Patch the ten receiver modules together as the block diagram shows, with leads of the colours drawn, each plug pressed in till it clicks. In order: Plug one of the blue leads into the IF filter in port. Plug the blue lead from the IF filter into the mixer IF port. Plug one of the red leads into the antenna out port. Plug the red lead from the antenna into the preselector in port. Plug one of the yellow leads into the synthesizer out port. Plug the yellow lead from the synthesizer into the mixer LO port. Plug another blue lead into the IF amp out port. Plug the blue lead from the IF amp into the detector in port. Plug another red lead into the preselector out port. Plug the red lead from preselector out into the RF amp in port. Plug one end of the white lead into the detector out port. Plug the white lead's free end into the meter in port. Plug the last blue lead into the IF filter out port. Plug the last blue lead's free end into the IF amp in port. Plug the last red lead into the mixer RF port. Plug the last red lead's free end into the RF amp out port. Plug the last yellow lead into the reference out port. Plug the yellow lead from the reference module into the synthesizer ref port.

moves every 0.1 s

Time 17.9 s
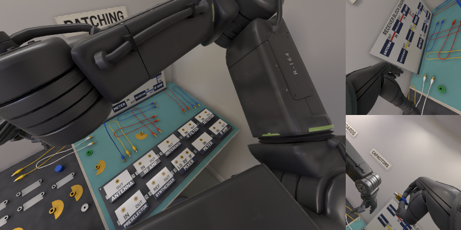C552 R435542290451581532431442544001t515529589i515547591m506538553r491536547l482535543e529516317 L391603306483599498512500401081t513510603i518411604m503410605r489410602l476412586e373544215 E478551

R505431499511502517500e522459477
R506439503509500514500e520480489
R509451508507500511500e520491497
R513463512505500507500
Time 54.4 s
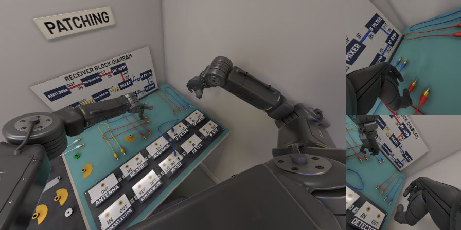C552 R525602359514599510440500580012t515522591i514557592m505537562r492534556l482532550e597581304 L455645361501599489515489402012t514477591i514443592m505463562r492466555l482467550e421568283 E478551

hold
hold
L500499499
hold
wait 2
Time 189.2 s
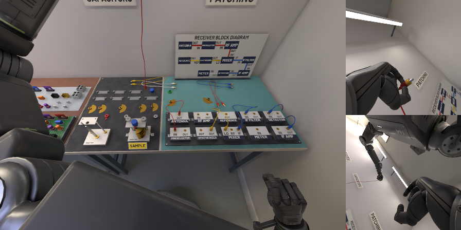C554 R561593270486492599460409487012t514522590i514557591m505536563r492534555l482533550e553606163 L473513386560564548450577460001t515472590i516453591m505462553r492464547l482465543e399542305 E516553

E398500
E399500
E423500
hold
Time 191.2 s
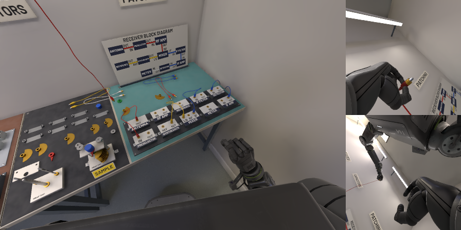C554 R538593292446492584469409471012t514522590i514557591m505536563r492534555l482533550e575606191 L410513361534564569471577443002t516472590i516454591m505462553r492464547l482465543e377542256 E492553

hold
hold
hold
hold
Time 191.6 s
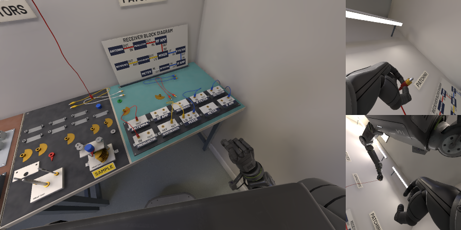C554 R538593292446492584469409471012t514522590i514557591m505536563r492534555l482533550e575606191 L410513361534564569471577443002t516472590i516454591m505462553r492464547l482465543e377542256 E492553

hold
hold
hold
hold
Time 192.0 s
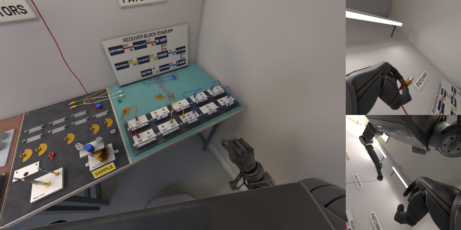C554 R538593292446492584469409471012t514522590i514557591m505536563r492534555l482533550e575606191 L410513361534564569471577443002t516472590i516454591m505462553r492464547l482465543e377542256 E492553

hold
hold
hold
hold
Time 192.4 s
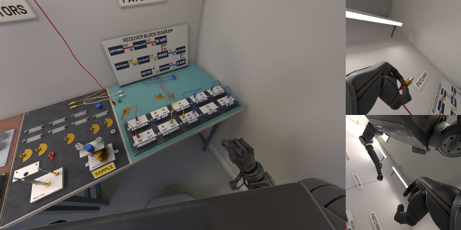C554 R538593292446492584469409471012t514522590i514557591m505536563r492534555l482533550e575606191 L410513361534564569471577443002t516472590i516454591m505462553r492464547l482465543e377542256 E492553

hold
hold
hold
hold
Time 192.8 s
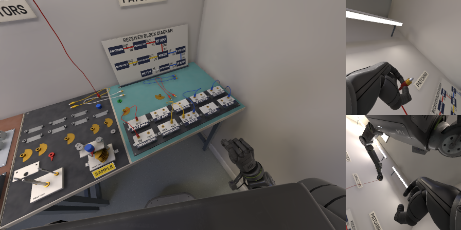C554 R538593292446492584469409471012t514522590i514557591m505536563r492534555l482533550e575606191 L410513361534564569471577443002t516472590i516454591m505462553r492464547l482465543e377542256 E492553

Lt500487493
hold
hold
hold
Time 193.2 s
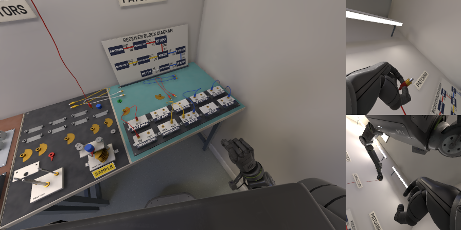C554 R538593292446492584469409471012t514522590i514557591m505536563r492534555l482533550e575606191 L410513361534564569471577443002t515472590i516454591m505462553r492464547l482465543e377542256 E492553

L504499500
L507500503
L512500506
L515501510
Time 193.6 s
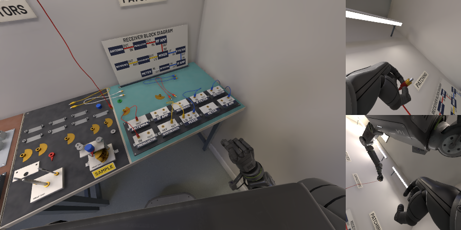C554 R538593292446492584469409471012t514522590i514557591m505536563r492534555l482533550e575606191 L412514362534564569471577443002t515472590i516454591m505462553r492464547l482465543e377541257 E492553

L519502513
L523503516499500501500
L528504519
L532504521
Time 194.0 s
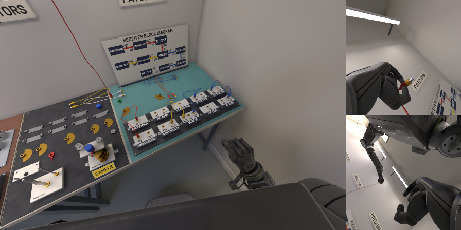C554 R538593292446492584469409471012t514522590i514557591m505536563r492534555l482533550e575606191 L419515368534565568470576442002t515472590i516454591m505462553r492464547l482465543e380540262 E492553

L534505523499500500500
L534504524
L534504524e518490524
L535505524
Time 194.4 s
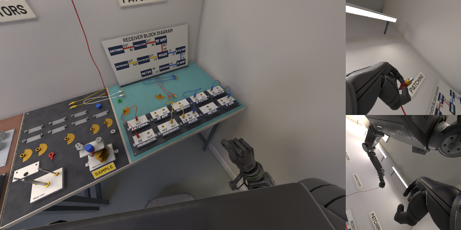C554 R538593292446492584469409471012t514522590i514557591m505536563r492534555l482533550e575606191 L430517377534566567470575441002t515472590i516454591m505462553r492464547l482465543e385538270 E492553

L535505524500500501500
L535504524499500501500
L534505525
L533504524
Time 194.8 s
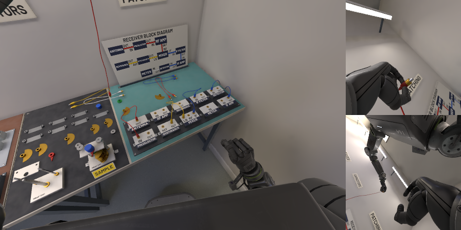C554 R538593292446492584469409471012t514522590i514557591m505536563r492534555l482533550e575606191 L442519385534567566470574440002t515472590i516454591m505462553r492464547l482465543e393536278 E492553

L531505522
L528504520500500501500
L524507516499500501500
L520511514497500501500
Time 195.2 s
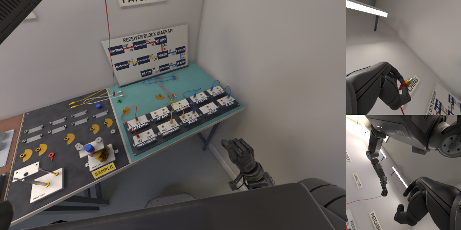C554 R538593292446492584469409471012t514522590i514557591m505536563r492534555l482533550e575606191 L451521392533568565469573440002t515472590i516454591m505462553r492464547l482465543e400535285 E492553

L515517510496499502500e514498510
L511522508494499503500e511499507
L506524504494500503500e506500504
L503524501494500503500e503505504
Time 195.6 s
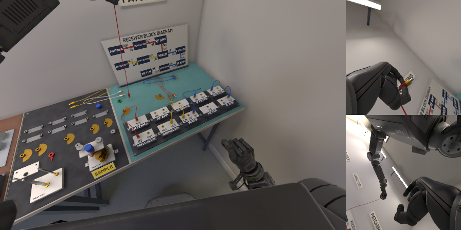C554 R538593292446492584469409471012t514522590i514557591m505536563r492534555l482533550e575606191 L454528395531573561467568435002t515472590i516454591m505462553r492464547l482465543e404535288 E492553

L501520500495500503500e502505503
L500514499496500502500e502502503
L500510499497500502500e502501502
L500507499
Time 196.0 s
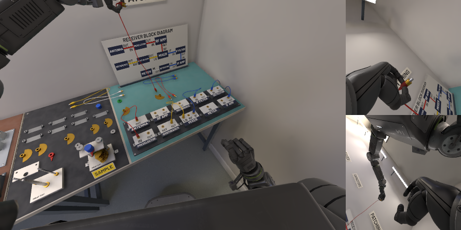C554 R538593292446492584469409471012t514522590i514557591m505536563r492534555l482533550e575606191 L454534395529576558466565432002t515472590i516454591m505462553r492464547l482465543e405536288 E492553

L500506500498500501500
L499506500498500501500
L499506501498500501500
L497506502498500501500
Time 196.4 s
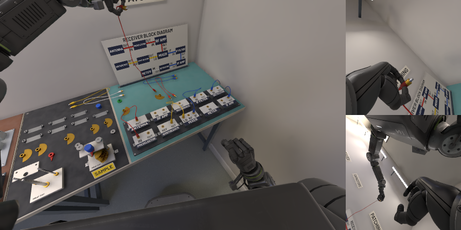C554 R538593292446492584469409471012t514522590i514557591m505536563r492534555l482533550e575606191 L454536396528578556465563431002t515472590i516454591m505462553r492464547l482465543e405536289 E492553

L494506507498500501500
L490507511498501501500
L484509516497501502500
L481514516496502502500
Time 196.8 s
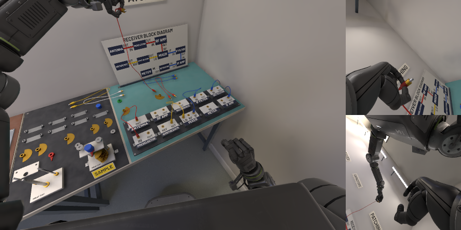C554 R538593292446492584469409471012t514522590i514557591m505536563r492534555l482533550e575606191 L450539400528580553463560429001t515472590i516454591m505462553r492464547l482465543e408539291 E492553

L480521509494502503500
L481530499493503504500
L484542491490505507500
L486553489489506509500
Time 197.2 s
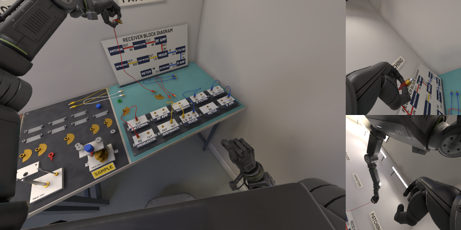C554 R538593292446492584469409471012t514522590i514557591m505536563r492534555l482533550e575606191 L444550400525586545457551426001t514472590i516454591m505462553r492464547l482465543e410542293 E492553

L490564493491506512500e498519500
L493571499495505514500
L498569502498504517500
L502564500499503519500
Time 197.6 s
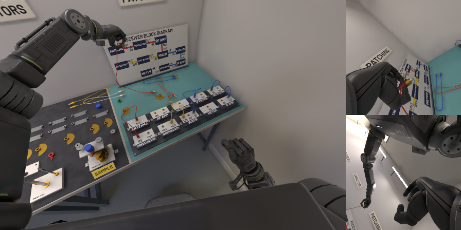C554 R538593292446492584469409471012t514522590i514557591m505536563r492534555l482533550e575606191 L441573399513592538446539426001t514472590i516454591m505462553r492464547l482465543e410550294 E492553

L510555485499502521500
L516548467499502522500e476498485
L522543447500502522500e466488478
L525543434500503522500
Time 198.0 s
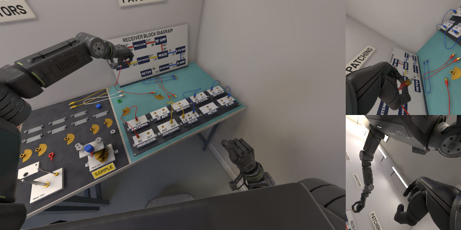C554 R538593292446492584469409471012t514522590i514557591m505536563r492534555l482533550e575606191 L446589389490592538436523427001t514472590i516454591m505462553r492464547l482465543e404551290 E492553

L526544426502503522500
L527544425505504522500
L527544425508504521500
L527543425511504521500
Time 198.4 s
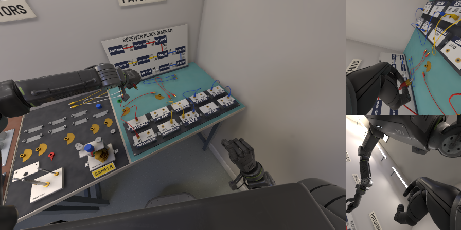C554 R538593292446492584469409471012t514522590i514557591m505536563r492534555l482533550e575606191 L453604365469585544429510431001t514472590i516454591m505462553r492464547l482465543e395552283 E492553

L527542426513504521500
L526543427514504520500e502536498
L524545432513505519500e508537502
L522545439512505517500e515539505
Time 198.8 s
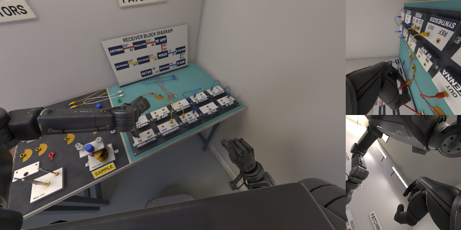C554 R538593292446492584469409471012t514522590i514557591m505536563r492534555l482533550e575606191 L461619342455568557424503436001t514472590i516454591m505462553r492464547l482465543e394563282 E492553

L517543452510504513500e517537505
L513537465508503510500
L508528479
L503519489
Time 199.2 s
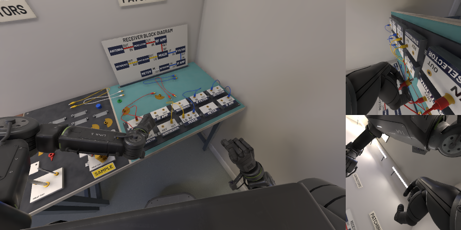C554 R538593292446492584469409471012t514522590i514557591m505536563r492534555l482533550e575606191 L465630332450558564421500438001t514472590i516454591m505462553r492464547l482465543e399574283 E492553

L501511495
hold
hold
hold
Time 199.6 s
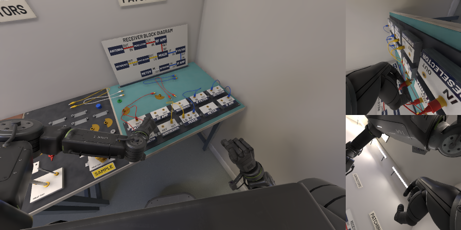C554 R538593292446492584469409471012t514522590i514557591m505536563r492534555l482533550e575606191 L465632331450557564421500438001t514472590i516454591m505462553r492464547l482465543e400576283 E492553

hold
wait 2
L499500500
L498500500
hold
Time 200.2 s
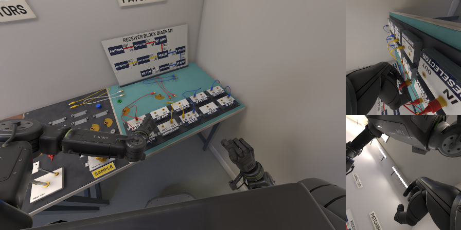C554 R538593292446492584469409471012t514522590i514557591m505536563r492534555l482533550e575606191 L465632331450558564421500438001t514472590i516454591m505462553r492464547l482465543e400576283 E492553

hold
hold
L499507501
L498514502500500501500
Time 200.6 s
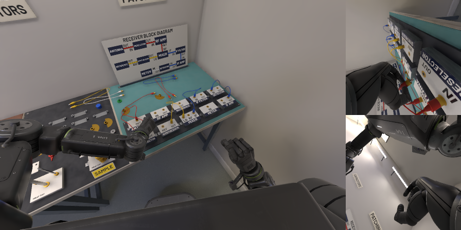C554 R538593292446492584469409471012t514522590i514557591m505536563r492534555l482533550e575606191 L465633331450558564421500438001t514472590i516454591m505462553r492464547l482465543e400576283 E492553

L499517502
L500514500
L502510498
L502507497
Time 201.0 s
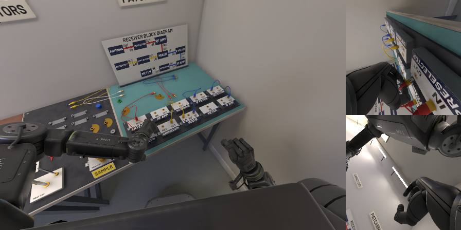C554 R538593292446492584469409471012t514522590i514557591m505536563r492534555l482533550e575606191 L464638332449557564421499438001t514472590i516454591m505462553r492464547l482465543e401579282 E492553

L501505497
L500504497
L499503497
L499502497
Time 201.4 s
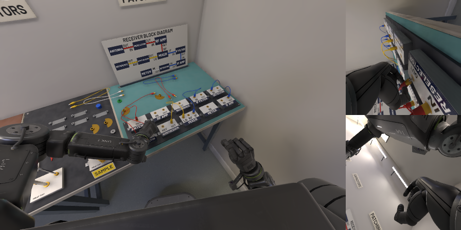C554 R538593292446492584469409471012t514522590i514557591m505536563r492534555l482533550e575606191 L465639332449557564421499438001t514472590i516454591m505462553r492464547l482465543e401580282 E492553

L500501496
L501500494
L503499492
L504499491
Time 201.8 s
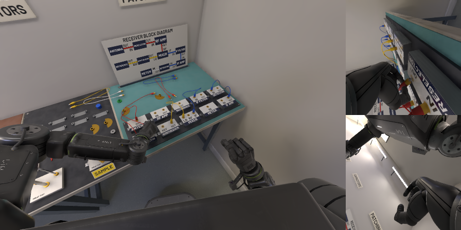C554 R538593292446492584469409471012t514522590i514557591m505536563r492534555l482533550e575606191 L465639330449557564421500438001t514471590i515453591m505462553r492464547l482465543e401581282 E492553

L504500491e500508496
L504500491e500511494
L503501492t503488494i503513491e499512492
L503502492e500511493
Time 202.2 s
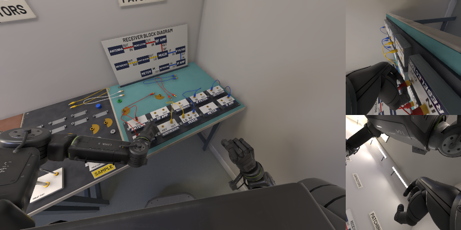C554 R538593292446492584469409471012t514522590i514557591m505536563r492534555l482533550e575606191 L466639329449557564421500438001t513471590i515453591m505462553r492464547l482465543e401583280 E492553

Le500508495
hold
hold
hold
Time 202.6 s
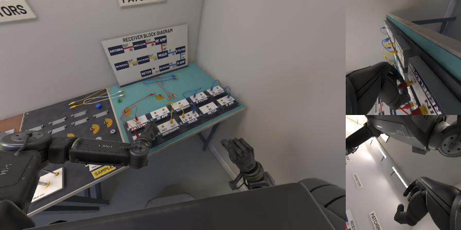C554 R538593292446492584469409471012t514522590i514557591m505536563r492534555l482533550e575606191 L467639328449557564421500438001t514471590i515453592m505462553r492464547l482465543e401585279 E492553

L500502497501500498500t503485492i504517488
L499504496503500496500t505476484i506523479m500500501r500500501e496509490
L498505496503500495500t506472478i508526473e494512486
L497507496503500496500t506471477i508527472e494514484
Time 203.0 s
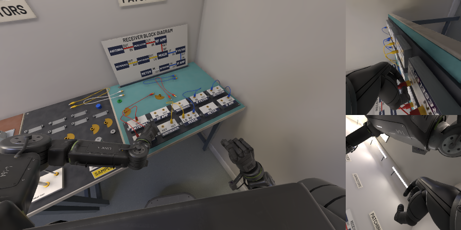C554 R538593292446492584469409471012t514522590i514557591m505536563r492534555l482533550e575606191 L466640327451557566422504438000t514470589i515452592m505462553r492464548l482465543e400587277 E492553

L498508496m500500499r500500499e496514486
L498508496t506473478i508529471e497512488
L499508497t507474479e498510490
L499507497e498509491
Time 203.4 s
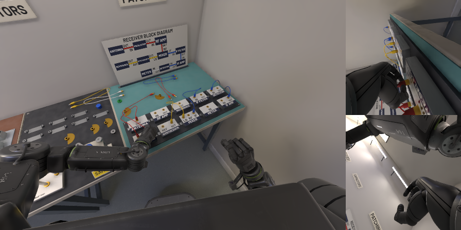C553 R538593292446492584469409471012t514522590i514557591m505536563r492534555l482533550e575606192 L466641327452557567422507438000t513467589i515449592m505462552r492464547l482465543e399591273 E492553

L499507497
Lt507476478i508531472
L499507498
hold
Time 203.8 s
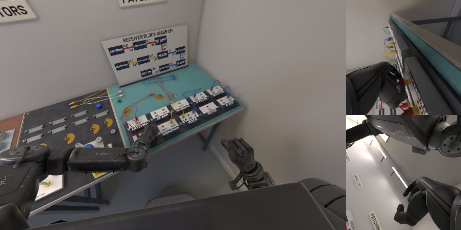C553 R538593292446492584469409471012t514522590i514557591m505536563r492534555l482533550e575606192 L466642327452557567422507438000t511465588i515447591m505462552r492464547l482465543e398592272 E492553

hold
hold
L499501500
L500497501500500500500t508477481i508531475e499503497
Lt507483489i506527482m500500502r500500501l500500501
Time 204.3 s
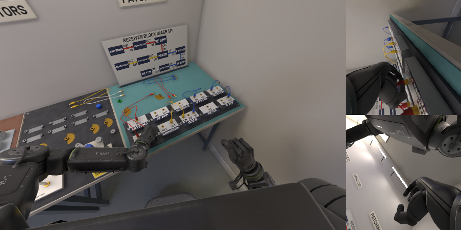C553 R538593292446492584469409471012t514522590i514557591m505536563r492534555l482533550e575606192 L466641327452557567422507438000t512465588i515447591m505462552r492464547l482465543e398592272 E492553

Lt504498498i502511495m500500505r500501505l500501502
Lt502510503i500497500m500501508r500503506l501502506
Lt501512501i499494500m500501507r500501506l500501504
L499499499t501512501i499493500
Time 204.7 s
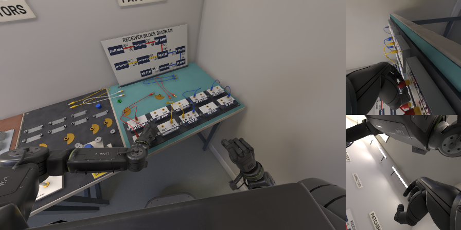C554 R538593292446492584469409471012t514522590i514557591m505536563r492534555l482533550e575606191 L466641327452557567422507438007t514474590i515446591m505463560r492467553l482466548e398593271 E492553

Lt500506500r500500502l500500501
Lt500501500i500499500m500500503l500500501
Li500501500r500500501
L500499500t500499500l500500501
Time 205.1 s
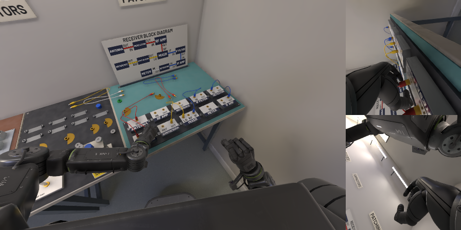C553 R538593292446492584469409471012t514522590i514557591m505536563r492534555l482533550e575606192 L466641327452557567422507438013t514479590i514442591m505464562r492466555l482466549e398593271 E492553

L500498499l501501501
L501496497
L503493495e500504496
L506487491499500500500
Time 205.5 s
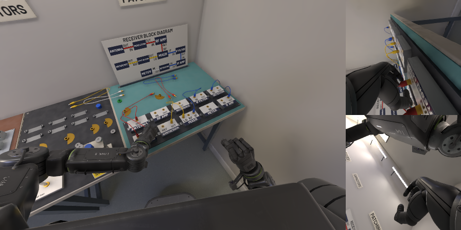C554 R538593292446492584469409471012t514522590i514557591m505536563r492534555l482533550e575606191 L466640326452557567422507438013t514478590i514443591m505464563r492466555l482467550e398593271 E492553

L508480489497500498500m500500499
L508469488494500495500
L507458489489500491500
L505449492483501487500e485470507
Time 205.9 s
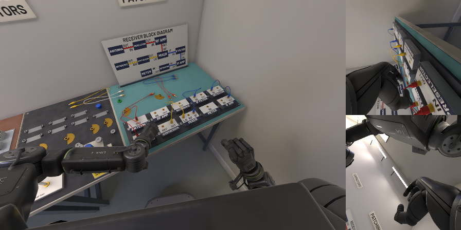C554 R538593292446492584469409471012t514522590i514557591m505536563r492534555l482533550e575606191 L469631323455563563422507438013t514478590i514443591m505464562r492466555l482467550e397591271 E492553

L503443495479502484500e481460508
L501444498478502482500e480457506
L500450499479502483500
L499461500483502486500
